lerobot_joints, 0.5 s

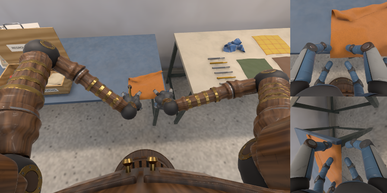R joints 49 73 -135 129 3 -79 -27, 568 -158 2, 67 -1 -74, -52 71 -47, 66, tips 0 -43 179, 43 0 179, 0 43 178, -42 1 179. L joints 19 84 -139 125 -164 82 89, 559 56 2, 67 -1 -75, 52 -71 47, 70, tips 0 45 179, 44 0 179, 0 -45 179, -45 0 179. Torso joints 364. Base. Camera 105 -6 793, 51 -3 -86, -7 -100 0
{"right_j1.pos": 48.5, "right_j2.pos": 72.8, "right_j3.pos": -134.7, "right_j4.pos": 128.6, "right_j5.pos": 3.3, "right_j6.pos": -79.2, "right_j7.pos": -27.2, "right_grip.pos": 34, "right_thumb_x.pos": 0.0, "right_thumb_y.pos": -42.7, "right_thumb_z.pos": 179.0, "right_index_x.pos": 43.2, "right_index_y.pos": 0.0, "right_index_z.pos": 178.5, "right_middle_x.pos": -0.2, "right_middle_y.pos": 43.2, "right_middle_z.pos": 178.5, "right_ring_x.pos": -42.1, "right_ring_y.pos": 0.9, "right_ring_z.pos": 178.8, "left_j1.pos": 18.7, "left_j2.pos": 84.3, "left_j3.pos": -139.0, "left_j4.pos": 125.0, "left_j5.pos": -163.9, "left_j6.pos": 82.1, "left_j7.pos": 88.8, "left_grip.pos": 36, "left_thumb_x.pos": 0.0, "left_thumb_y.pos": 44.6, "left_thumb_z.pos": 179.1, "left_index_x.pos": 44.3, "left_index_y.pos": -0.4, "left_index_z.pos": 178.8, "left_middle_x.pos": -0.1, "left_middle_y.pos": -44.6, "left_middle_z.pos": 179.0, "left_ring_x.pos": -44.6, "left_ring_y.pos": -0.1, "left_ring_z.pos": 178.9, "t1.pos": 363.8, "forward.pos": 0.0, "left.pos": 0.0, "turn_left.pos": 0.0}

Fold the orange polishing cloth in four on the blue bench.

{"right_j1.pos": 48.1, "right_j2.pos": 73.5, "right_j3.pos": -133.6, "right_j4.pos": 127.7, "right_j5.pos": 5.1, "right_j6.pos": -78.1, "right_j7.pos": -28.0, "right_grip.pos": 35, "right_thumb_x.pos": 0.0, "right_thumb_y.pos": -43.8, "right_thumb_z.pos": 179.0, "right_index_x.pos": 44.1, "right_index_y.pos": 0.0, "right_index_z.pos": 178.5, "right_middle_x.pos": -0.2, "right_middle_y.pos": 44.2, "right_middle_z.pos": 178.5, "right_ring_x.pos": -43.5, "right_ring_y.pos": 0.5, "right_ring_z.pos": 178.7, "left_j1.pos": 18.9, "left_j2.pos": 84.6, "left_j3.pos": -138.7, "left_j4.pos": 123.6, "left_j5.pos": -163.8, "left_j6.pos": 80.9, "left_j7.pos": 88.1, "left_grip.pos": 35, "left_thumb_x.pos": 0.0, "left_thumb_y.pos": 44.3, "left_thumb_z.pos": 179.1, "left_index_x.pos": 44.3, "left_index_y.pos": -0.4, "left_index_z.pos": 178.8, "left_middle_x.pos": 0.0, "left_middle_y.pos": -44.3, "left_middle_z.pos": 179.0, "left_ring_x.pos": -44.4, "left_ring_y.pos": -0.1, "left_ring_z.pos": 178.8, "t1.pos": 363.8, "forward.pos": 0.2, "left.pos": 0.0, "turn_left.pos": 0.0}
